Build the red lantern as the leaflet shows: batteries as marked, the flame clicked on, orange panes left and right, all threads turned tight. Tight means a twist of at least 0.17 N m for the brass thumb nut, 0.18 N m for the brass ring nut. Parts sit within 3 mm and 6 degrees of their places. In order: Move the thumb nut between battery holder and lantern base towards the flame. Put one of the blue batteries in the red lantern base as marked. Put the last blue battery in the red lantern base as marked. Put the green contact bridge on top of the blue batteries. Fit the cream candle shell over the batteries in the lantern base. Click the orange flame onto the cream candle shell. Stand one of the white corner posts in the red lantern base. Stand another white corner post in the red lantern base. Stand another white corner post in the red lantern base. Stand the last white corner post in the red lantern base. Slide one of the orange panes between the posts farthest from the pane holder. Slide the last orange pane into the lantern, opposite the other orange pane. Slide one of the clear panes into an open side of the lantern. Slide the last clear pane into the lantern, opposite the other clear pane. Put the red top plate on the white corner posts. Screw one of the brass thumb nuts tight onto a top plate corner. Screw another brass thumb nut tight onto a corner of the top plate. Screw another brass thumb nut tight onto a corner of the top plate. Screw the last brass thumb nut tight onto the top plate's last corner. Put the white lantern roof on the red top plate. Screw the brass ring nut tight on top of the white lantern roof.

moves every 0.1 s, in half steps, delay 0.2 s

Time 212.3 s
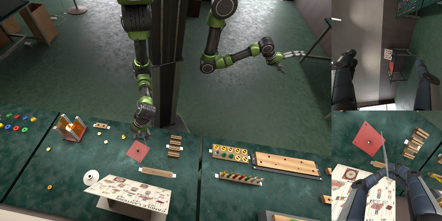C554 R472728368516599494596486525000t500493645i512507647m488508646e470680462 L703664466598514487486599502126t500575645i512426647m488426647e577682484

R324474483508578517500
R323474495507576519500
R323474508505574518500
R324474520503572518500
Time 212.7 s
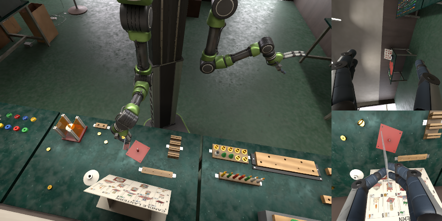C554 R445725363506600495598493482000t500493645i512507647m488508646e474682448 L702664466598514487486599502126t500575645i512426647m488426647e577682484

R324474533499572518500
R327474546499570518500
R332474558497568518500
R337472568495568519500
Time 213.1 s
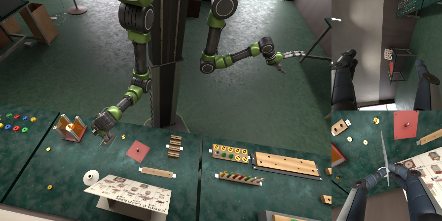C554 R417721365496600495584501446000t500493645i512507647m488508646e470682436 L702664466598514487486599502126t500575645i512426647m488426647e577682484

R340472579495566519500t500518490m500484492
R346474589493564519500
R351474599491562518500
R356474605491562518500
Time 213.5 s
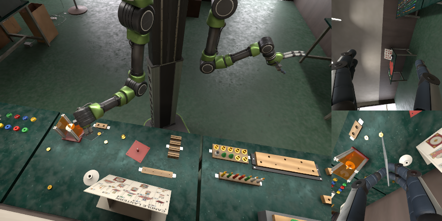C554 R391717376486599496559505419000t500493645i512507647m488508646e463681430 L702664466598514487486599502126t500575645i512426647m488426647e577682484

R362474612488560520500
R367474618488560520500
R371474623486558519500
R376476627486556519500
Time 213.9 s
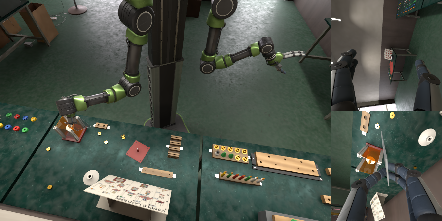C554 R369713391476597496529503404000t500493645i512507647m488508646e455679428 L702664466598514487486599502126t500575645i512426647m488426647e577682484

R387482628485552516500
R399490621485546516500
R423510596488534511500
R447526568493524509500
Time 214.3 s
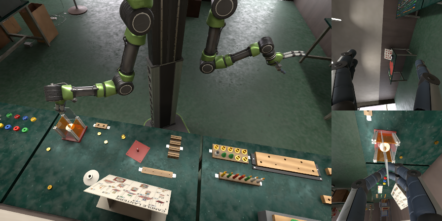C554 R349710411466594497499496400000t500493645i512507647m488508646e445677429 L702664466598514487486599502126t500575645i512426647m488426647e577682484

R472526540
hold
hold
hold
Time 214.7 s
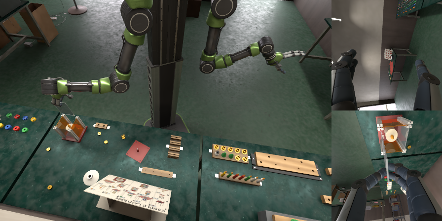C554 R340713421462592498486492401000t500493645i512507647m488508646e440675432 L702664466598514487486599502126t500575645i512426647m488426647e577682484

hold
hold
hold
Rt500517491i500482491
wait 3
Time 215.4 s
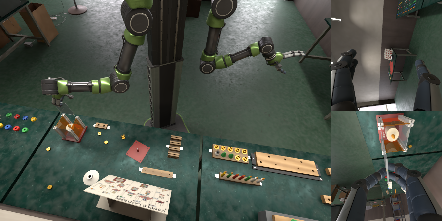C554 R340713422461592498486492401000t500493645i512507647m488508646e440675432 L702664466598514487486599502126t500575645i512426647m488426647e577682484

R501498502
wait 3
R502498501
R502500501
R502504499
R502506499498502499500
R502508499
R502510501
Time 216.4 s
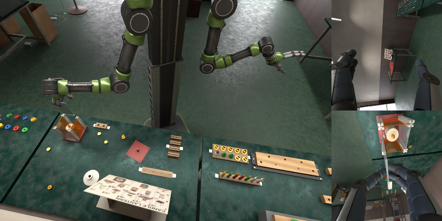C554 R340714421461592498486492401000t500493645i512507647m488508646e440676432 L702664466598514487486599502126t500575645i512426647m488426647e577682484

R502512501
R502514501
R502514501
R502514501
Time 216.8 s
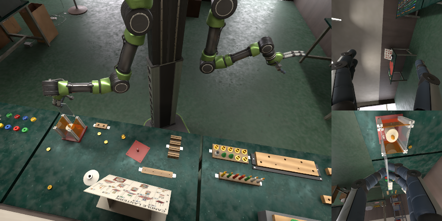C554 R340715421461592498485492401000t500493645i512507647m488508646e440676432 L702664466598514487486599502126t500575645i512426647m488426647e577682484

R501514502
R501514502
R501512502
Rt500517492m500483491
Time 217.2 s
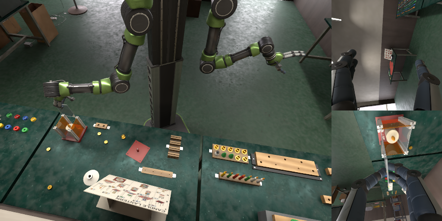C554 R341718421462592498485492401000t500493645i512507647m488508646e440676432 L702664466598514487486599502126t500575645i512426647m488426647e577682484

hold
hold
hold
R501520502
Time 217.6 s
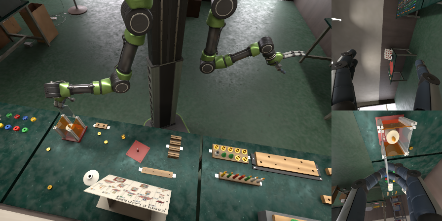C554 R341719421462592498485492401000t500493645i512507646m488507646e441676432 L702664466598514487486599502126t500575645i512426647m488426647e577682484

R501542504
R501572504
R501594504
R501612502
R501620502
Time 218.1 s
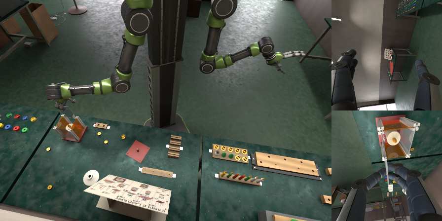C554 R341725421462592498485492401000t500493645i512507646m488507646e441676432 L702664466598514487486599502126t500575645i512426647m488426647e577682484

R502612501
R502596501
R502574501
R502554501500500500500
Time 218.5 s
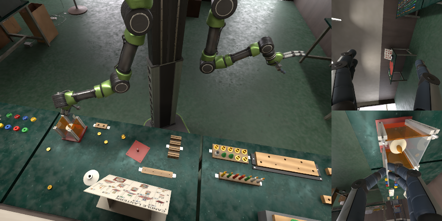C554 R341743422462592498485492401000t500493645i512507646m488507646e440676432 L702664466598514487486599502126t500575645i512426647m488426647e577682484

R501530502
R501514502
hold
hold
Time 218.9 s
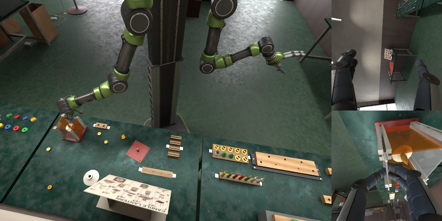C554 R341753422462592498485492401000t500493645i512507646m488507646e437674431 L702664466598514487486599502126t500575645i512426647m488426647e577682484

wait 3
Rt500509496i500491496m500491496
Rt500499500i500499500m500499500
Rt500498500i500501500m500502500
Rt500497500i500503500m500503500
Rt500497500i500504500m500504500
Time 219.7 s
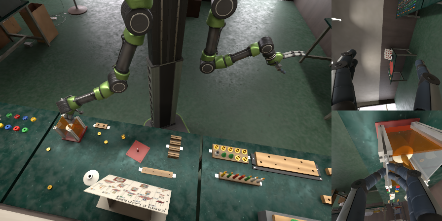C554 R341754422462592498485492401000t500491645i512508647m488508646e437674431 L702664466598514487486599502126t500575645i512426647m488426647e577682484

R500500500t500492500i500509500m500508500
Rt500491500i500509500m500508500
hold
hold
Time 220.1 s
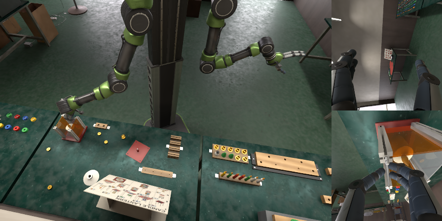C554 R341754422462592498485492401010t500486645i512513647m488513646e437674431 L702664466598514487486599502126t500575645i512426647m488426647e577682484

hold
R501492502
R501478502
R502462501
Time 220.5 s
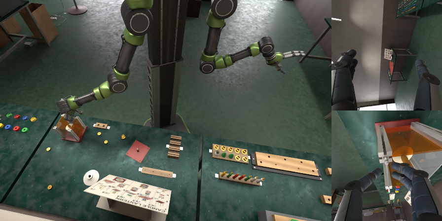C554 R341754422462592498485492401020t500481645i512518647m488518646e437674431 L702664466598514487486599502126t500575645i512426647m488426647e577682484

R504448499
R523438492502496499500
R554432480505490495500
R589442465507484491500
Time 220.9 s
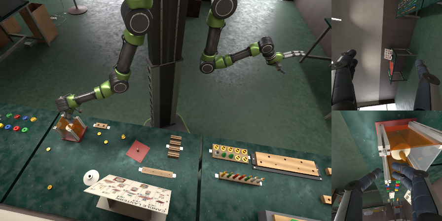C554 R341748421462592498485492401020t500481645i512519647m488518646e439675432 L702664466598514487486599502126t500575645i512426647m488426647e577682484

R620464451510476488500
R641492442510470486500
R652514439512466487500
R654528440513464485500
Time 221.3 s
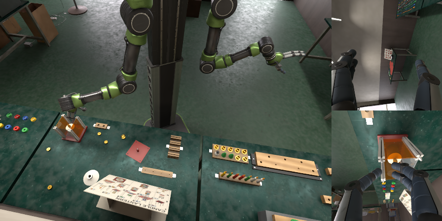C554 R352740417465594499492495400020t500481645i512519647m488518646e449679433 L702664466598514487486599502126t500575645i512426647m488426647e577682484

R654536440513460485500
R652540439511458484500
R652540439511454484500
R652540439511450484500
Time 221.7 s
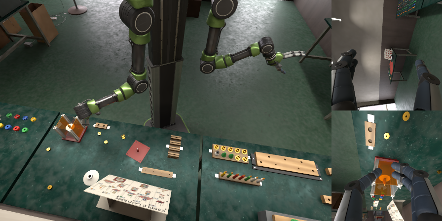C554 R376743407472596499511503401020t500481645i512519647m488518646e465682437 L702664466598514487486599502126t500575645i512426647m488426647e577682484

R655540438511446484500
R655540438511442484500
R653540438509438484500
R652542439509434484500
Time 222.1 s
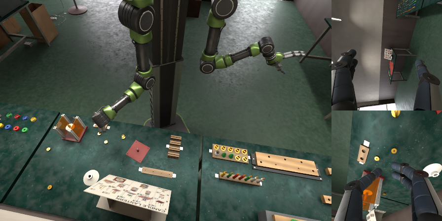C554 R404750396481598500540508409020t500481645i512519647m488518646e474682445 L702664466598514487486599502126t500575645i512426647m488426647e577682484

R654542440507430481500
R655542438507426481500
R655542438505422483500
R648544440505424483500
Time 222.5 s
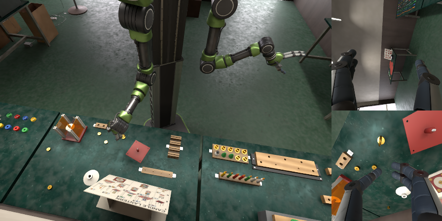C554 R428757386489599500570508429021t500481645i512519647m488518646e476682451 L702664466598514487486599502126t500575645i512426647m488426647e577682484

R639550444502428484500
R615554454502440486500
R582558467499458489500
R551550481500474494500
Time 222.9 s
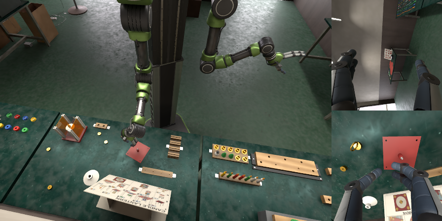C554 R451764377497600501593503463021t500481645i512519647m488518646e474682452 L702664466598514487486599502126t500575645i512426647m488426647e577682484

hold
hold
hold
R500502500
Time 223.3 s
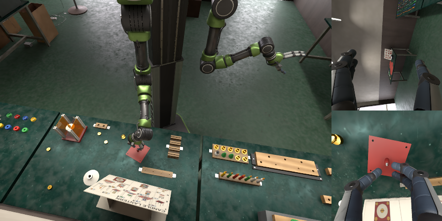C554 R460771373499600501597501477021t500481645i512519647m488518646e473682449 L702664466598514487486599502126t500575645i512426647m488426647e577682484

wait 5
R498500501
hold
hold
R492512506498502499500
R489524509498504499500
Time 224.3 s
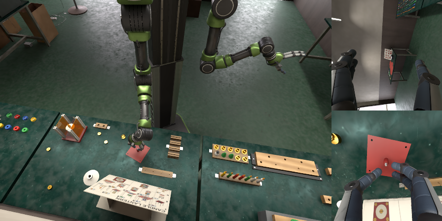C554 R460772373500600500597500477021t500481645i512519647m488518646e473682448 L702664466598514487486599502126t500575645i512426647m488426647e577682484

R489538509
R493546504
R497548503
R498544501
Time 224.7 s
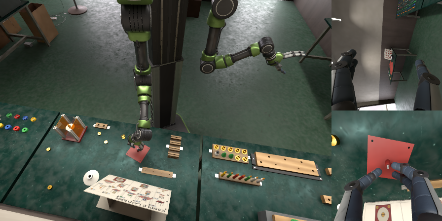C554 R459775374500600500597500476021t500481645i512519647m488518646e473682448 L702664466598514487486599502126t500575645i512426647m488426647e577682484

R499538502
R499532502
R499522502
hold
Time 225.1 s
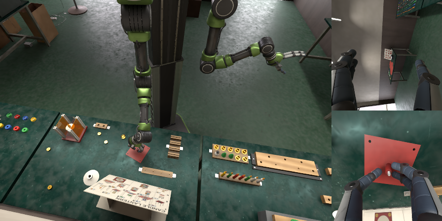C554 R458783374500600500597500475021t500481645i512519647m488518646e473682444 L702664466598514487486599502126t500575645i512426647m488426647e577682484

hold
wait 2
Rt500504500i500495499m500497500
Ri500494499m500496500
Rt500504500i500495500
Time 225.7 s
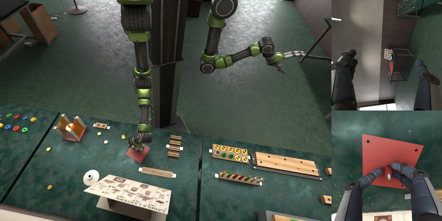C554 R458785374500600500597500475020t500481645i512519647m488518646e473682443 L702664466598514487486599502126t500575645i512426647m488426647e577682484

Rt500504500i500496500m500496500
Rt500504500i500496500m500496500
Rt500504500i500499500m500499500
Rt500504500i500501500m500501500
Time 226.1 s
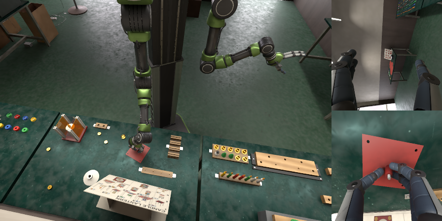C554 R458785374500600500597500476011t500486645i512514647m488514646e473682443 L702664466598514487486599502126t500575645i512426647m488426647e577682484

Rt500501500i500499500m500499500
Rt500503499i500495499m500496499
Rt500505497i500494498m500493498
R500498500
R498488499t500506497i500495498m500494498
R498474499t500506498
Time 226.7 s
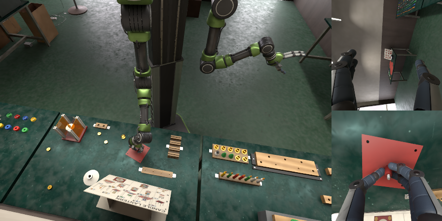C554 R458785374500600500597500475006t500488645i512511646m488513646e473682443 L702664466598514487486599502126t500575645i512426647m488426647e577682484

R498458501
R499444502
R499430502
R499426502
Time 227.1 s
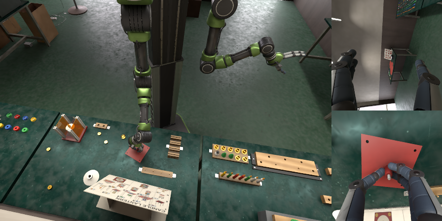C554 R458782374500600500597500476006t500489645i512511646m488512646e473682444 L702664466598514487486599502126t500575645i512426647m488426647e577682484

R499444502
R499468502
R498486501
hold
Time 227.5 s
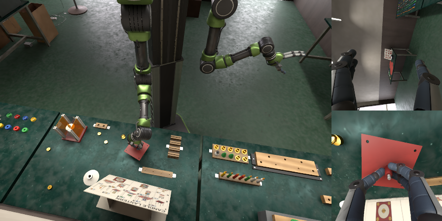C554 R458771374500600500597500476006t500489645i512511646m488513646e473682449 L702664466598514487486599502126t500575645i512426647m488426647e577682484

hold
hold
hold
B499496500
B497489500
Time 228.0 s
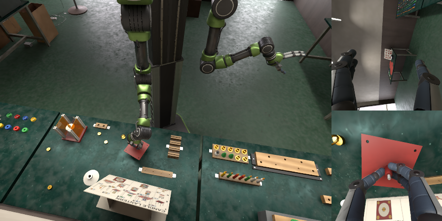C554 R458770374500600500597500476006t500489645i512511646m488513646e473682450 L702664466598514487486599502126t500575645i512426647m488426647e577682484

R498500501 B495481500
B492473500
B490466500
B488459500
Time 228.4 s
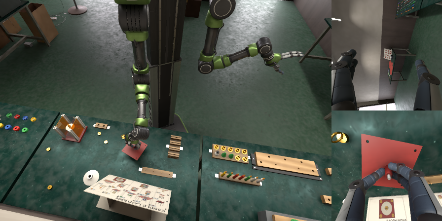C554 R455769374500600500597500476006t500489645i512511646m488513646e469682449 L700665466598515487486599502126t500575645i512426647m488426647e572682484

B487453500
B486447500
B484443500
B483439500
